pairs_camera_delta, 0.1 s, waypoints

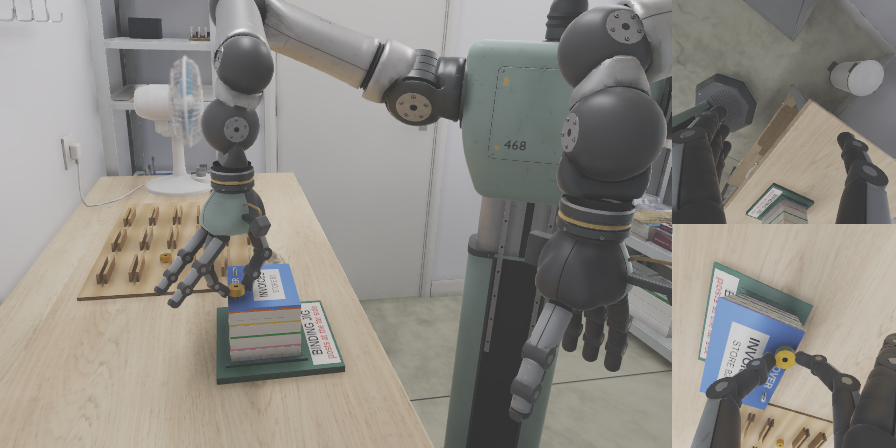R -148 87 786, -3 94 34, -78 19 -60, 20, tips 0 -18 146, 23 104 128, 0 20 146, -23 104 128. L 220 145 519, -4 94 33, -74 19 -64, 126, tips 0 73 145, 23 -71 147, 0 -71 147, -23 -71 147. Base. Camera 485, 3 -94 -34

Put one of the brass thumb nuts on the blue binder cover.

R: position x=-2 y=+0 z=-1 rotation rx=+0.2 ry=-4.2 rz=-1.6 grip=+1 thumb thumb_x=+0 thumb_y=+3 thumb_z=-1 index index_x=+0 index_y=-2 index_z=+1 middle middle_x=+0 middle_y=+4 middle_z=+0 ring ring_x=+0 ring_y=+0 ring_z=+0 | L: position x=-1 y=+1 z=+0 rotation rx=+0.4 ry=+0.6 rz=+0.0 grip=-1 thumb thumb_x=+0 thumb_y=+0 thumb_z=+0 index index_x=+0 index_y=+0 index_z=+0 middle middle_x=+0 middle_y=+1 middle_z=+0 ring ring_x=+0 ring_y=+0 ring_z=+0 | base forward=+0 left=+1 turn_left=+0.1
